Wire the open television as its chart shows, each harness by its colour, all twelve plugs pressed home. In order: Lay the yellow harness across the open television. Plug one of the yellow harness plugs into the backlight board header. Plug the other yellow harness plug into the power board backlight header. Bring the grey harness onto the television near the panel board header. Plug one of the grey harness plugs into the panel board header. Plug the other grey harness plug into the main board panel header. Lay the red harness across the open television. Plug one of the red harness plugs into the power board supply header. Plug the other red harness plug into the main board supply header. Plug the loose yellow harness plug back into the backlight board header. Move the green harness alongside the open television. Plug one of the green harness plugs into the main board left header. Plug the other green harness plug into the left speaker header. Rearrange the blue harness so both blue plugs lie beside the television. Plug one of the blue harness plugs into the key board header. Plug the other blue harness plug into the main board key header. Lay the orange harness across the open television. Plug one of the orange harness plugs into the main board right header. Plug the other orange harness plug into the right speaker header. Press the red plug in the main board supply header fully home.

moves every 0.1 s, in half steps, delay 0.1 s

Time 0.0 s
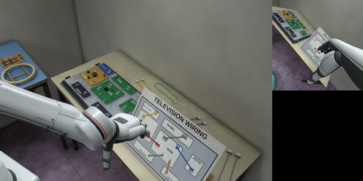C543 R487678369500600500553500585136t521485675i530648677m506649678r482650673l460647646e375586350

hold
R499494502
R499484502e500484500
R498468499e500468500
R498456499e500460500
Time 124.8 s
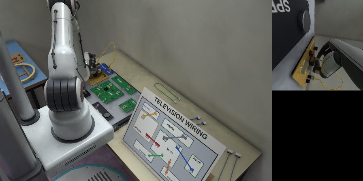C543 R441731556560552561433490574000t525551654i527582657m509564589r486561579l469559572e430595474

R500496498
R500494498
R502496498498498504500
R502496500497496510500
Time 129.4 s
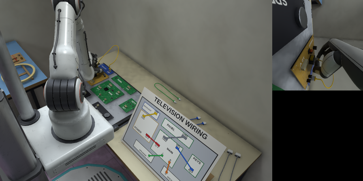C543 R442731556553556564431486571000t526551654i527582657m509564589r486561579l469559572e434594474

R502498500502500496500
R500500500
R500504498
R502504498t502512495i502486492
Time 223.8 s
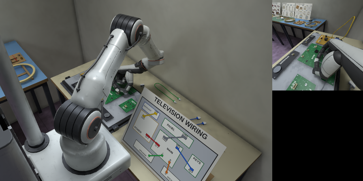C543 R476731500464585461427500569007t525546654i526585657m509563595r486559585l469558577e492606440

R502506498
R500508498i500498499m500499501r500500501l501499501
R500508498
R498510498
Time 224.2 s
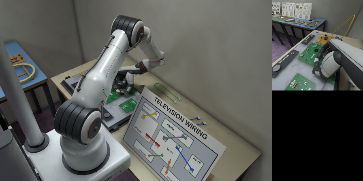C543 R476733500464585461427500569006t525546654i525585657m509562596r486559586l470557578e492608441

R500510498
R500510498
R502512498
R502514498
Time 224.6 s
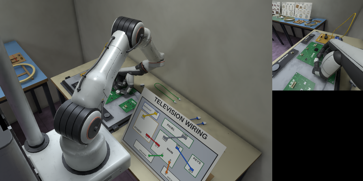C543 R476735501464585461427500569007t526546654i525585656m509562596r486559586l470557578e493610441

R500516498
hold
hold
Rm500500501
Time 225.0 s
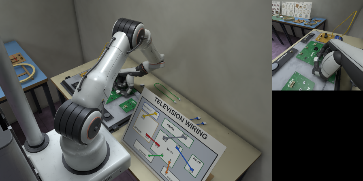C543 R476737501464585461427500569008t526545654i525586656m509562597r486559586l470557578e493611442

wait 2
Rt499505499i500497500l500500501
R500500496t499507498i500495499m500501499r500500499l500501499
Rt499509498i501493498m500501497r500501497l500501497
Rm500500496r500501496l501501497
Rm500500496r499501496l501501497
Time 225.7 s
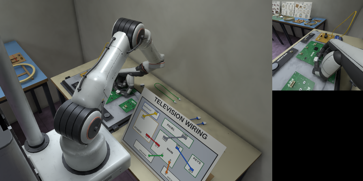C543 R476736501464585461427500569007t525546654i525586657m509563595r486560584l469558576e493611442

Rt500507497m500501496r499501497l500501498
R498500498t500509497i501491497l500501498
R498490498t501513494i502487494
R498478498t501514494
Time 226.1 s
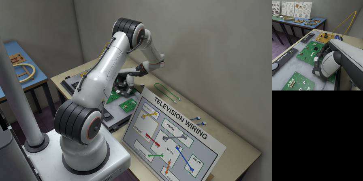C543 R476736501464585461427500569007t525546654i525586657m509564590r485560581l469559573e493610442

R496460500506502499500t501512495i502488494m500500499r500501499
R492444501516502500500t501508498i502492497l500501499
R488436501530504497500t500506498i501493497r500501499
R484436502541508495500t501507498
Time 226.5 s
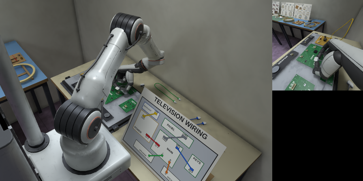C543 R475727502464588470428495569007t524546654i525586657m509564589r486561580l469560572e490599436

R484436502547510491500t501506498
R487442505550510488500t501507497
R493450505548510481500t501509497i502491496
R499460508547510479500t501510496i502490495
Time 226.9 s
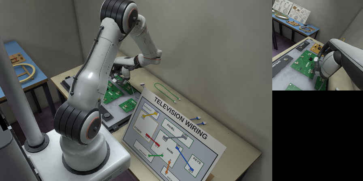C543 R472714505471596506432475569007t524546654i525586657m509564589r486561579l468560572e484581422

R505472509543512477500t501509497i502491496
R511480511539512474500t501510496i502490495
R515488510536512470500t501511496i502489495
R517494510534512468500t501513495i502487494
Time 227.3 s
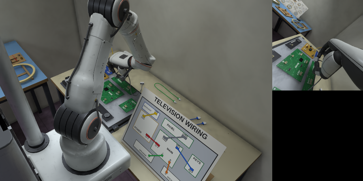C543 R475708510491592538433467566007t524546654i526586657m509564589r486561579l468560572e478573414

R519500508530514465500t501514494i502486493
R523506509526514465500
R523514507522514462500
R525524507519516460500
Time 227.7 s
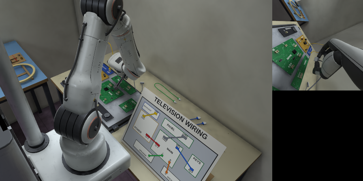C543 R480708513515583554432469566006t524547654i525586657m509564589r486561579l468560572e476572414

R526534505515516457500
R526542501511516457500
R528548499507516457500
R527550497503516456500
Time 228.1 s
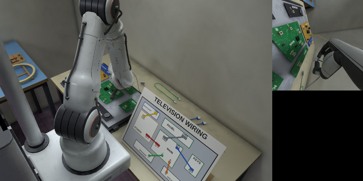C543 R488716514548565559433485573006t524547654i525586657m509564589r486561579l468560572e472579424

R521550496500512464500
R515544496499508474500
R508532497500506486500t502511496i502488494
R500522498t502513495i502487493
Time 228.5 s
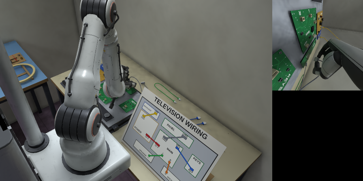C543 R494726513567551554437500578006t524547654i525586657m509564589r486561579l468560572e469588435

Rt502511496i502488494
Rt501507497i501492496m500501499r500500499
R500498500t501506498i501493497
hold
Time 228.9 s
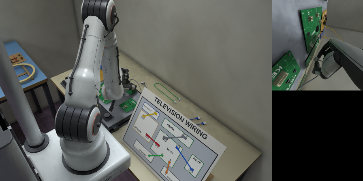C543 R494728513568551553438500578007t524546654i525586657m509564589r486561579l468560572e469589436

hold
hold
R494502497506494499500
R491504495512488499500
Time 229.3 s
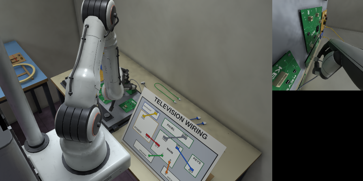C543 R494728514567550554437500578008t525546654i525586657m509565588r486561579l468560572e470590437

R493506495508490499500t501508497i502492496
R496506498t501510497i502490496m500500501
Rt501509497i502491496
Rt501507498i501492497
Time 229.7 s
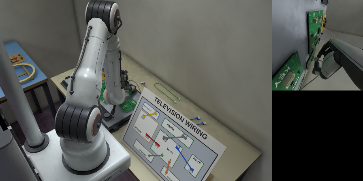C543 R492729514565547560433497574008t525546654i525586657m509564589r486561579l468560572e472593439

hold
hold
R502500496500502502500
hold
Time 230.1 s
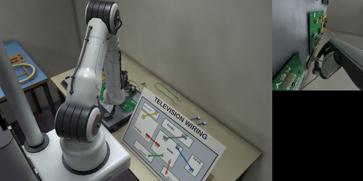C543 R492730514565548560433497575008t525546655i525586657m509565589r486561579l468560572e472593439

R502502498
hold
R500502498
R500504496
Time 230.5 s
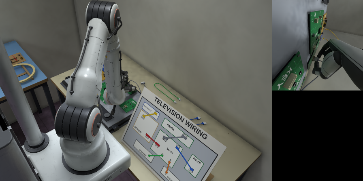C543 R493730514565548559434496575008t525546655i525586657m509565589r486561579l468560572e472593439

Rt501509497i502491496
Rt501510496i502489495
Rt501512495i502488494
Rt502513495i502486493
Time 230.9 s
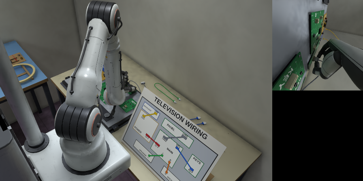C543 R492731514565548559434496575007t524546654i525586657m509565589r486561579l468560572e472594439

Rt503517492i504482490m500499500r500500501l501499501
R500502498500500502500t504526488i505474485
R500506496501500506500t504527487i505474484
R503508494501500506500i504473484
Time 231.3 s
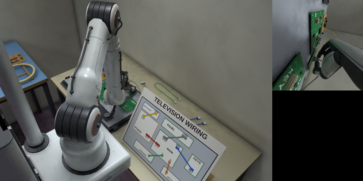C543 R492731514564549559434496575005t523548653i527586657m509564589r486561580l469559573e473594439

R503512494499500506500r499500499
R503514494499500508500t506525488
R503514494501500508500
R503516494501500508500
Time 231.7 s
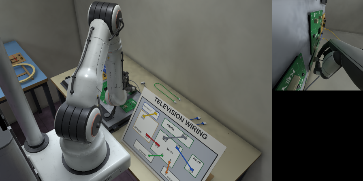C543 R493732514561552560434491575005t521549652i526586657m509564589r485561580l469559573e474595440

R503514494
R503514494500500502500
hold
hold
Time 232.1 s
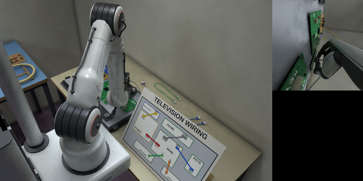C543 R493733514559553560434489575005t521549652i526586657m509564589r485561580l469559573e476595440

R500508496t505519492i503479489
R500504498t502507498i501492497
R500500498494500495500t500499500i501500500
R500496498489500491500i501501500
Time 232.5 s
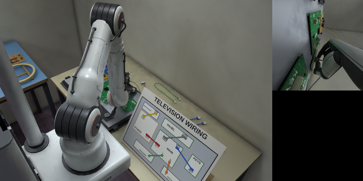C543 R492733513559554560434489575006t520547653i525586657m509564589r485561580l469559573e475594439

Rt500499500i500501500
R500494498t500498500i500501500
Rt500495500i499506499m500499502r500499502l500499502
Rt502493502i499507499m500499508r500498506l501498505
